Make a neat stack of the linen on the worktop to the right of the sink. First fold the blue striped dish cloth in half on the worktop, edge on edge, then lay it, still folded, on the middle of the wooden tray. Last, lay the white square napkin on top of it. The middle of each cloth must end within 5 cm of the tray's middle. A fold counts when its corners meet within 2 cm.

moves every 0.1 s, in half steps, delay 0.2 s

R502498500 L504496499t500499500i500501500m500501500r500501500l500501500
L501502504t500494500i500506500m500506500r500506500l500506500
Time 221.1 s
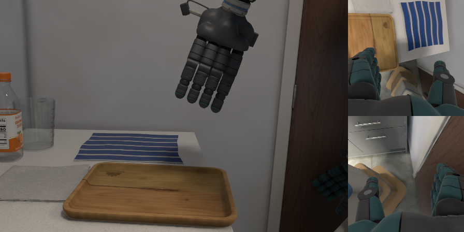C511 R651635565434575504509503600156t500404681i543593684m514593684r486593684l457593684e722521520 L516521471470592526514478596156t500597680i543407683m514407683r486407683l457407683e554444376

L495510509t500488500i500512500m500512500r500512500l500512500
L495512509t500488500i500512500m500512500r500512500l500512500
Lt500490500i500511500m500511500r500511500l500511500
Lt500490499i500511500m500511500r500511500l500511500
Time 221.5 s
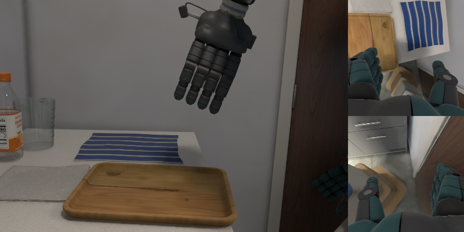C511 R651635565434575504509503600156t500404681i543593684m514593684r486593684l457593684e722521520 L515523472470592526514478596144t500587681i543417684m514417684r486417684l457417684e556455376

Lt500490500i500511500m500511500r500511500l500511500
Lt500490500i500511500m500511500r500511500l500511500
Lt500490500i500511500m500511500r500511500l500511500
L504496499t500490500i500511500m500511500r500511500l500511500
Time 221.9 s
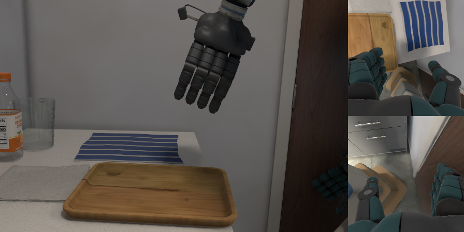C511 R651635565434575504509503600156t500404681i543593684m514593684r486593684l457593684e722521520 L515523472470592526514478596121t500576681i543430684m514430684r486430684l457430684e556456376

L506494499t500490500i500511500m500511500r500511500l500511500
Lt500490500i500511500m500511500r500511500l500511500
Lt500490500i500511500m500511500r500511500l500511500
Lt500490500i500511500m500511500r500511500l500511500
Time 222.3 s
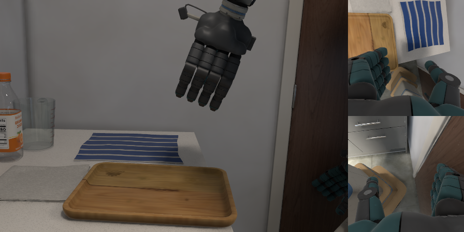C511 R651635565434575504509503600156t500404681i543593684m514593684r486593684l457593684e722521520 L516523472470592526514478596098t500566681i543443684m514443684r486443684l457443684e556455376

Lt500490500i500512500m500512500r500512500l500512500
Lt500490500i500512500m500512500r500512500l500512500
Lt500489500i500512500m500512500r500512500l500512500
R502506500e500508500 L504504501t500489500i500513500m500513500r500513500l500513500e500508500
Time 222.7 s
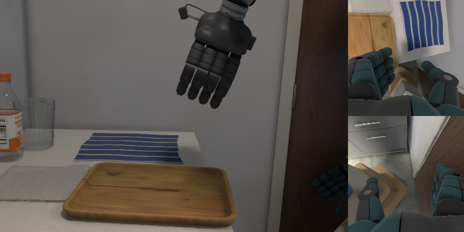C511 R651635565434575504509503600156t500404681i543593684m514593684r486593684l457593684e722521520 L516523472470592526514478596074t500556681i543457684m514457684r486457684l457457684e556455376

R502522500e500522500 L504518501t500489499i500506499m500506499r500506499l500506499e500524500
R502536500e498536502 L504534499t500488499i500506499m500506499r500506499l500506499e502542500
R502546500e495542507 L502544500t500488500i500504500m500504500r500504500l500504500e506560501
R502546500e495542507 L502546500t500488500e506560501
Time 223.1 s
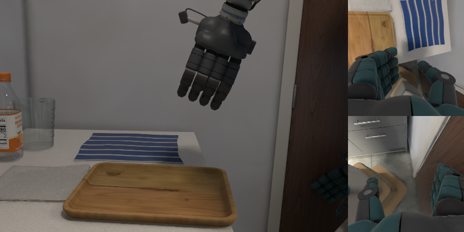C511 R651640565434575504509503600156t500404681i543593684m514593684r486593684l457593684e722525521 L516528472470592526514478596052t500545681i543467683m514467683r486467683l457467683e556460376

R502540502e498540502 L504538501t500497499i500502500m500502500r500502500l500502500e502548500
R502536502e500538500 L504532499t500489497i500506499m500506499r500506499l500506499e498536500
R502528500e505536493 L504526499t500496500i500501500m500501500r500501500l500501500e494518499
R502512500e509524489 Lt500494499i500502499m500502499r500502499l500502499e490496497
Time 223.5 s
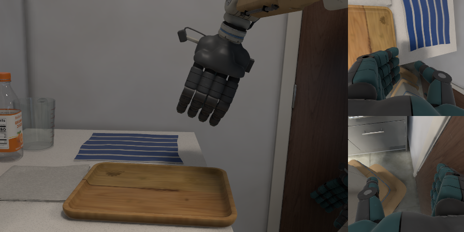C511 R651650565434575504509503600156t500404681i543593684m514593684r486593684l457593684e721534522 L516538472470592526514478596039t500536680i543471683m514471683r486471683l457471683e557472376

Lt500501501i500498500m500498500r500498500l500498500
Lt500500501
L502498502
hold
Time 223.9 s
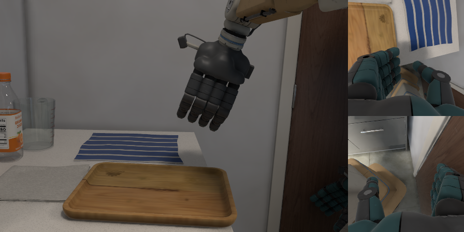C511 R651652565434575504509503600156t500404681i543593684m514593684r486593684l457593684e722537520 L516539472470592526514478596035t500533680i543472683m514472683r486472683l457472683e555471376

hold
hold
L506498499502496498500
L508502499503494496500
L508504499505490493500
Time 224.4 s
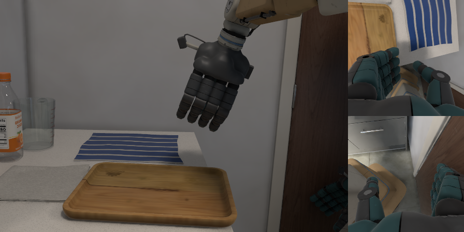C511 R651652565434575504509503600156t500404681i543593684m514593684r486593684l457593684e722537520 L516539473470592526514477596036t500533680i543471683m514471683r486471683l457471683e556471376

L510506499507486491500
L512508498507484489500
L514510498508480487500
L516512500512476484500
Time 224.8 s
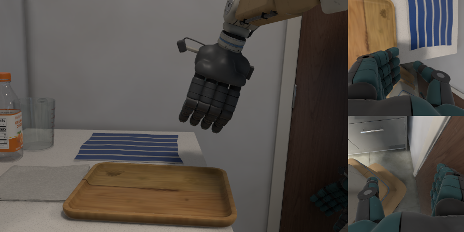C511 R651652565434575504509503600156t500404681i543593684m514593684r486593684l457593684e722537520 L517541472474593527503473596036t500533680i543471683m514471683r486471683l457471683e556471376

L518512498512472480500
L518512498513468478500
L518514498513464478500
L520516497515460474500
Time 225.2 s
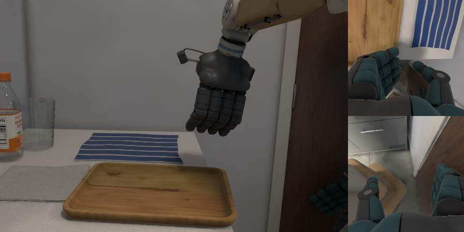C511 R651652565434575504509503600156t500404681i543593684m514593684r486593684l457593684e722537520 L520545472481593530480466592036t500533680i543471683m514471683r486471683l457471683e558470374

L520516497515456472500
L520516497514452470500
L520514499516448468500
L520510501517446463500
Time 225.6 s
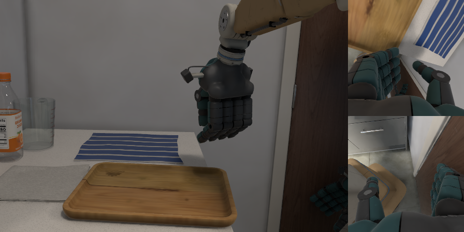C511 R651652565434575504509503600156t500404681i543593684m514593684r486593684l457593684e722537520 L524549471489593536445465575036t500533680i543471683m514471683r486471683l457471683e560470373

L522506511523442461500
L522496527529436456500
L523476552540434451500
L516450575550440453500
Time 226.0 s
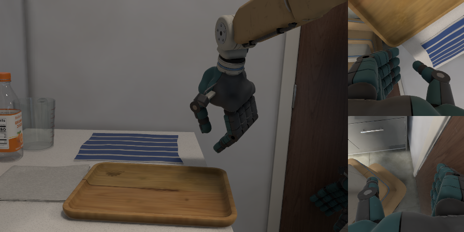C511 R651652565434575504509503600156t500404681i543593684m514593684r486593684l457593684e722537520 L528552473497588547410477537036t500533680i543471683m514471683r486471683l457471683e563469370

L507426586557450458500
L495408587560456466500
L482396579560454468500
L470392562558454468500
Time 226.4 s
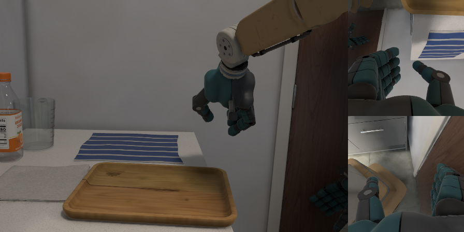C511 R651652565434575504509503600156t500404681i543593684m514593684r486593684l457593684e722537520 L530539490498564577401508491036t500533680i543471683m514471683r486471683l457471683e565471369

L455394544558452468500
L441404524556448467500
L430416503554444465500
L425432481552442463500
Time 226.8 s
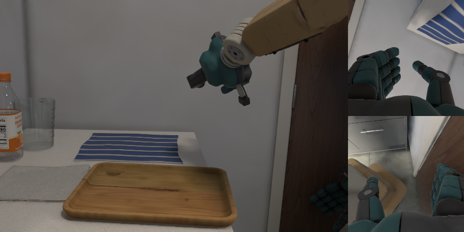C511 R651652565434575504509503600156t500404681i543593684m514593684r486593684l457593684e722537520 L521516503478530593416542466036t500533680i543471683m514471683r486471683l457471683e566472369

L422450462548438462500
L422472443543438458500
L428496429539438457500
L441518417533436457500
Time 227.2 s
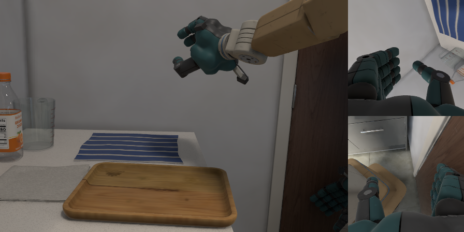C511 R651652565434575504509503600156t500404681i543593684m514593684r486593684l457593684e722537520 L502504497443511581454578457036t500533680i543471683m514471683r486471683l457471683e568476368

L456538409527436456500
L474556405522438455500
L493570400518440451500
L513580399512442450500
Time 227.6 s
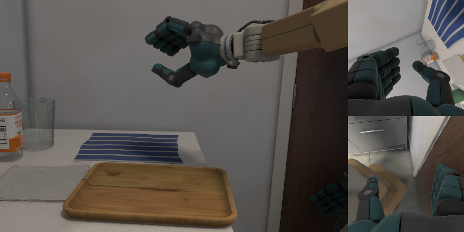C511 R651652565434575504509503600156t500404681i543593684m514593684r486593684l457593684e722537520 L489510477416520550504595468036t500533680i543471683m514471683r486471683l457471683e572482368

L530584405506442451500
L543584412500444454500
L545582426498450454500
L530574452498456456500
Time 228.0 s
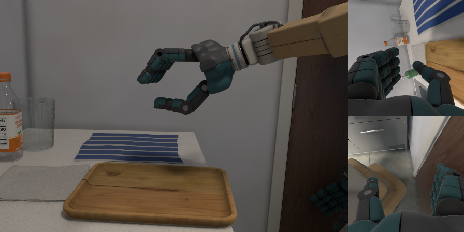C511 R651652565434575504509503600156t500404681i543593684m514593684r486593684l457593684e722537520 L492530455415550514549586488036t500533680i543471683m514471683r486471683l457471683e574486369

L507556489501466464500
L489540524504480471500
L483530542505490475500
L489524552507494477500
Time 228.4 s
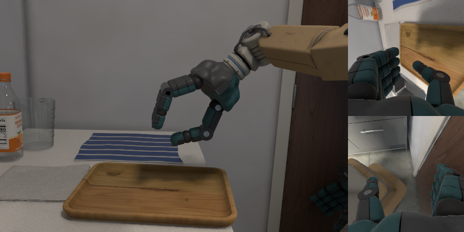C511 R651652565434575504509503600156t500404681i543593684m514593684r486593684l457593684e722537520 L496546446432573492573568507036t500533680i543471683m514471683r486471683l457471683e572501379

L495522557507496479500
L500518561507500479500
L504514564507502479500
L509512567509504479500
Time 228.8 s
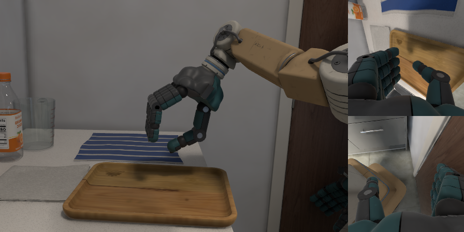C511 R651652565434575504509503600156t500404681i543593684m514593684r486593684l457593684e722537520 L494552458447584493583553513036t500533680i543471683m514471683r486471683l457471683e567513394

L511508567510506481500
L512504563508508483500
L514502561508508483500
L513498557506508485500
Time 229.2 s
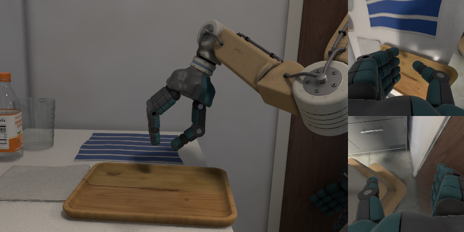C511 R651652565434575504509503600156t500404681i543593684m514593684r486593684l457593684e722537520 L496556473461592500591539513036t500533680i543471683m514471683r486471683l457471683e562520408

L515496553506508487500
L514496545507506489500
L513494537505506491500
L512494531503506492500
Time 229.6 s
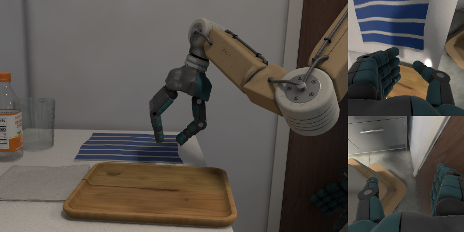C511 R651652565434575504509503600156t500404681i543593684m514593684r486593684l457593684e722537520 L499556486472596506596528509036t500533680i543471683m514471683r486471683l457471683e560522418

L509494525503504494500
L508494517
L505496507502502500500
L502496502500502500500
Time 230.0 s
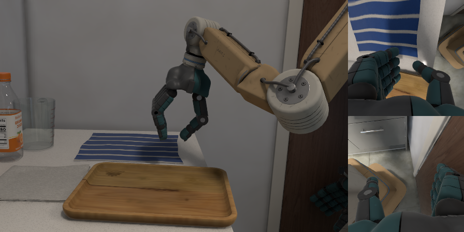C511 R651652565434575504509503600156t500404681i543593684m514593684r486593684l457593684e722537520 L500556492478597510597522506036t500533680i543471683m514471683r486471683l457471683e558523424

hold
hold
L502504502500500498500
L500512502497500494500
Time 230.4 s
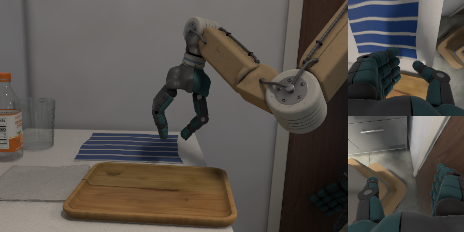C511 R651652565434575504509503600156t500404681i543593684m514593684r486593684l457593684e722537520 L501556492478597510598522505036t500533680i543471683m514471683r486471683l457471683e558523424

L496520502495498493500
L495526505495498491500
L497530504495498489500
L495530505493500489500
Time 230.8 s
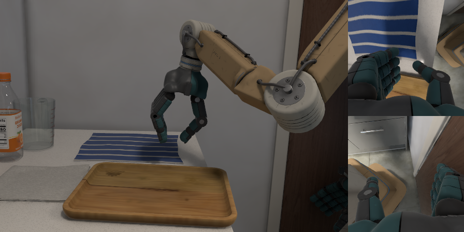C511 R651652565434575504509503600156t500404681i543593684m514593684r486593684l457593684e722537520 L500560493483598507598517506036t500533680i543471683m514471683r486471683l457471683e558524428

L495530505493500491500
L496528502493498491500
L498520502495498493500
L498512502498500496500
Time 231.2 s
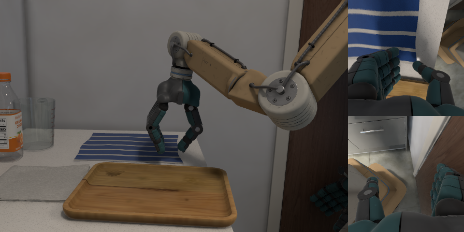C511 R651652565434575504509503600156t500404681i543593684m514593684r486593684l457593684e722537520 L498568494492600502599508506036t500533680i543471683m514471683r486471683l457471683e557524435

hold
L504498499500500500500
L504496499
hold
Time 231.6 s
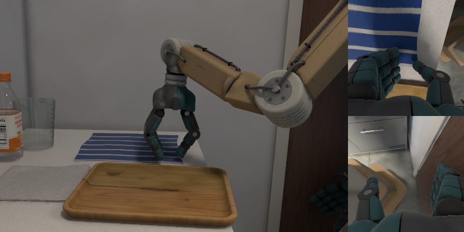C511 R651652565434575504509503600156t500404681i543593684m514593684r486593684l457593684e722537520 L498571494495600500600505506036t500533680i543471683m514471683r486471683l457471683e556524437

hold
L502500500
L502504500
L502508500
L502508500
L504506499
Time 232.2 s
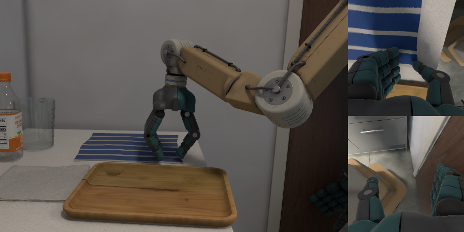C511 R651652565434575504509503600156t500404681i543593684m514593684r486593684l457593684e722537520 L497572494495600500600505506036t500533680i543471683m514471683r486471683l457471683e557524437

L504506499
L502496500
hold
hold
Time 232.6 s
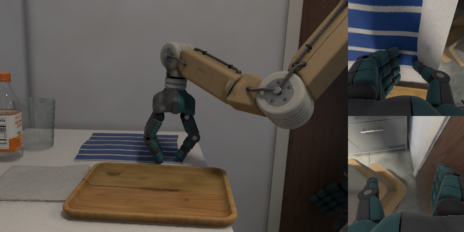C511 R651652565434575504509503600156t500404681i543593684m514593684r486593684l457593684e722537520 L498573494495600500600505506035t500532680i543471683m514471683r486471683l457471683e557525437

hold
L504496499
hold
hold
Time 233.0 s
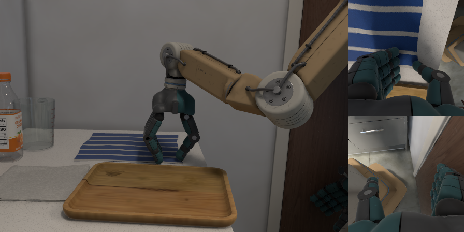C511 R651652565434575504509503600156t500404681i543593684m514593684r486593684l457593684e722537520 L497573494495600500600505506035t500532680i543471683m514471683r486471683l457471683e557525437

L504498499
L502502500
L502504500
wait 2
Lt500499500i500501500m500501500r500501500l500501500
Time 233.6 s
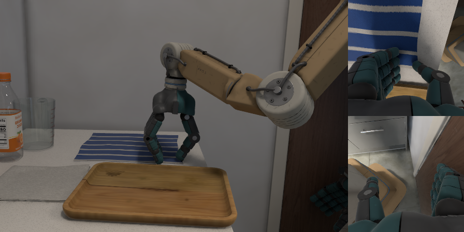C511 R651652565434575504509503600156t500404681i543593684m514593684r486593684l457593684e722537520 L497573494495600500600505506035t500532680i543471683m514471683r486471683l457471683e557525437

Lt500498499i500500501m500500501r500500501l500500501
Lt500499500
L502502500501498504500
Lt500496499i500502499m500502499r500502499l500502499
Lt500501501i500502500m500502500r500502500l500502500
L502502498498500502500t500495501i500506500m500506500r500506500l500506500
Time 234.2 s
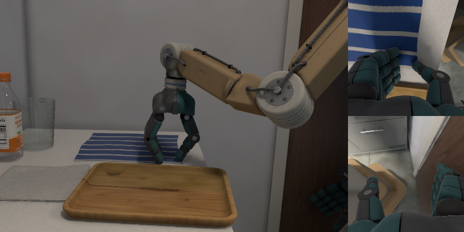C511 R651652565434575504509503600156t500404681i543593684m514593684r486593684l457593684e722537520 L497574494495600500600505506034t500531680i543471684m514471684r486471684l457471684e557525437

Lt500498501
L504502498501500504500t500496501i500505500m500505500r500505500l500505500
L502502498501500504500t500496501i500506500m500506500r500506500l500506500
Lt500495501i500506500m500506500r500506500l500506500
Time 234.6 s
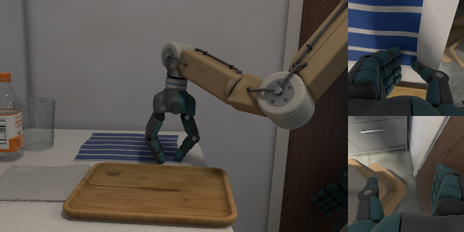C511 R651652565434575504509503600156t500404681i543593684m514593684r486593684l457593684e722537520 L497573494494600499600506506026t500528680i543476684m514476684r486476684l457476684e558525437

Lt500491501i500506500m500506500r500506500l500506500
L502504500t500496500i500506500m500506500r500506500l500506500
L502504500499500504500t500495500i500506500m500506500r500506500l500506500
L502502498t500495500i500506500m500506500r500506500l500506500
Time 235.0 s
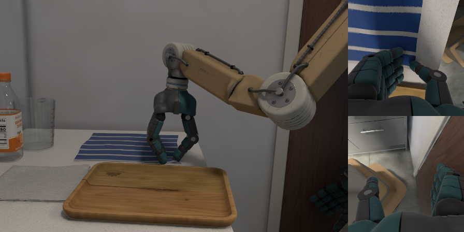C511 R651652565434575504509503600156t500404681i543593684m514593684r486593684l457593684e722537520 L497573494493600500600507506013t500521680i543483684m514483684r486483684l457483684e558525437

Li500506500m500506500r500506500l500506500
Lt500496501i500506500m500506500r500506500l500506500
Lt500497501i500506500m500506500r500506500l500506500
Lt500496501i500506500m500506500r500506500l500506500
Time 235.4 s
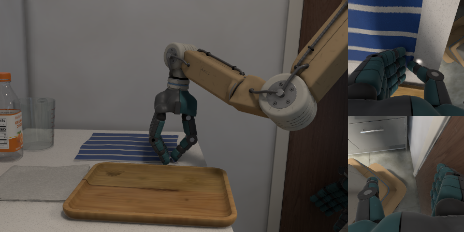C511 R651652565434575504509503600156t500404681i543593684m514593684r486593684l457593684e722537520 L497574494492600499599508506000t500516680i543490684m514490684r486490684l457490684e559526437

Lt500496501
Lt500494498i500504498m500504498r500504498l500504498
Lt500487495i500507497m500507497r500507497l500507497
Lt500481490i500510495m500510495r500510495l500510495
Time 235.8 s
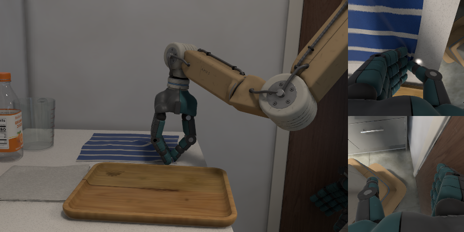C511 R651652565434575504509503600156t500404681i543593684m514593684r486593684l457593684e722537520 L497573494492600499599508506000t500514681i543494684m514494684r486494684l457494684e558526437

L506500497t500483492i500509496m500509496r500509496l500509496
L514492498502500500500t500485493
L526482499504500499500t500486494i500508497m500508497r500508497l500508497
L534472500506500499500t500487495i500507497m500507497r500507497l500507497
L532472500
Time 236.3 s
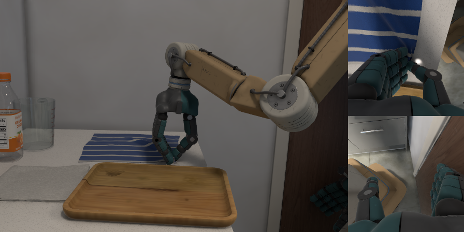C511 R651652565434575504509503600156t500404681i543593684m514593684r486593684l457593684e722537520 L500572494492600501599508506000t500514680i543494684m514494684r486494684l457494684e560526435

L524478501504500499500t500488495
L512488502
L504494501
hold
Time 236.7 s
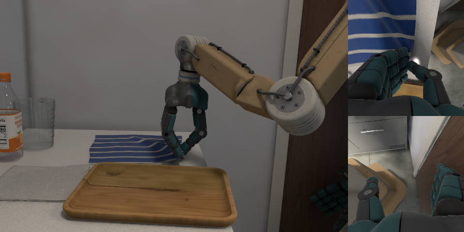C511 R651652565434575504509503600156t500404681i543593684m514593684r486593684l457593684e722537520 L505568494492600504599508506000t500514681i543494684m514494684r486494684l457494684e561527432

hold
hold
L502494498
L494484497501500506500
L481470496500498512500
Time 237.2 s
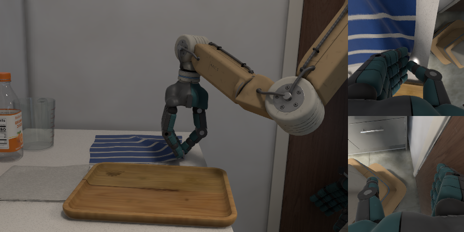C511 R651652565434575504509503600156t500404681i543593684m514593684r486593684l457593684e722537520 L505568494492600504600507506000t500514681i543494684m514494684r486494684l457494684e561527432

L469456492500498516500l500506497
L456448489501496520500
L444456489501496520500
L436470488500494518500t500489495
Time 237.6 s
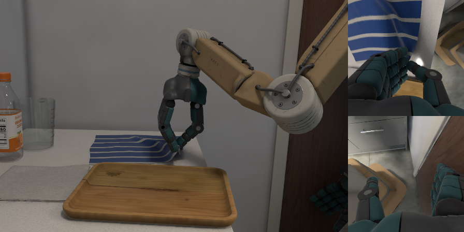C511 R651652565434575504509503600156t500404681i543593684m514593684r486593684l457593684e722537520 L499561493483598504598517508000t500514681i543494684m514494684r486494684l457494684e557524430

L430480487500494514500
L429488485502494512500
L433498484501494510500
L440510488501496508500
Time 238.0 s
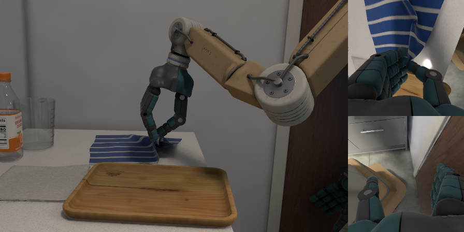C511 R651652565434575504509503600156t500404681i543593684m514593684r486593684l457593684e722537520 L483556491471596503595528512000t500514680i543494684m514494684r486494684l457495684e551519428

L451520492501498506500
L463530495499498504500
L471534496
L475536495
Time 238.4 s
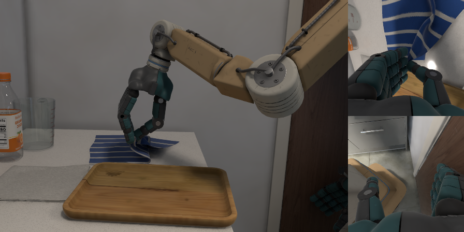C511 R651652565434575504509503600156t500404681i543593684m514593684r486593684l457593684e722537520 L470559488467594503594532515000t500514680i543495684m514495684r486495684l457495684e549516431

L481528496
L490516497
L498504498
hold
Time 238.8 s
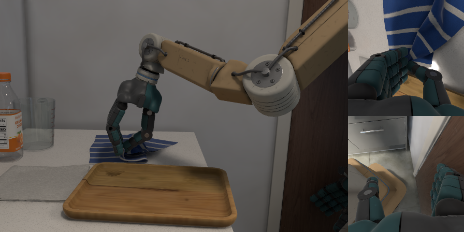C511 R651652565434575504509503600156t500404681i543593684m514593684r486593684l457593684e722537520 L464567487467594502593533515000t500514680i543495684m514495684r486495684l457495684e548517433

hold
L504496501500500502500
hold
hold
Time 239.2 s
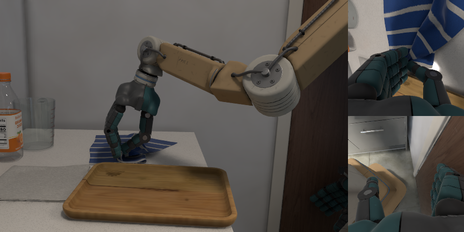C511 R651652565434575504509503600156t500404681i543593684m514593684r486593684l457593684e722537520 L464567487466594502593533515000t500514680i543495684m514495684r486495684l457495684e549517433

hold
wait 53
L498498498
L494500499
L492500499
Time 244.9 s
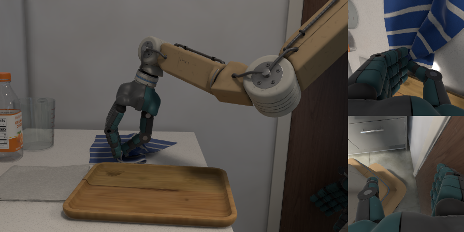C511 R651652565434575504509503600156t500404681i543593684m514593684r486593684l457593684e722537520 L464568487466594502593534515000t500515680i543495684m514495684r486495684l457495684e549517433

L494498499
hold
hold
hold
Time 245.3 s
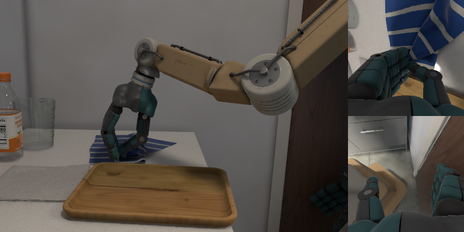C511 R651652565434575504509503600156t500404681i543593684m514593684r486593684l457593684e722537520 L462568487466594502593533515000t500515680i543495684m514495684r486495684l457495684e548516434

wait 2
Li500506498
Lt500490496i500504498m500504498r500504498l500504498
Lt500497498i500497499m500497499r500497499l500497499
Lt500504499i500490499m500490499r500490499l500490499
Lt500506500i500489499m500489499r500489499l500489499
Lt500507501m500491500r500490500
Li500496500r500495500l500496500
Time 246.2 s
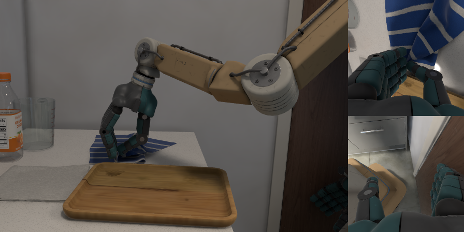C511 R651652565434575504509503600156t500404681i543593684m514593684r486593684l457593684e722537520 L462568487466594502593534515003t500516680i543487683m514487683r486487683l457487683e548516433

Lr500498500
Li500499500l500499500
Lt500505500i500496500m500496500r500496500l500496500
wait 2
Lt500502500
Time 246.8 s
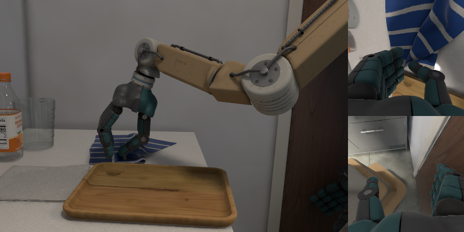C511 R651652565434575504509503600156t500404681i543593684m514593684r486593684l457593684e722537520 L462568487466594502593534515015t500522680i543481683m514481683r486481683l457481683e548516433

hold
hold
L502476500t500501500i500499500m500499500r500499500l500499500
L504454503500502500500t500503500i500497500m500497500r500497500l500497500
L514440518498508496500
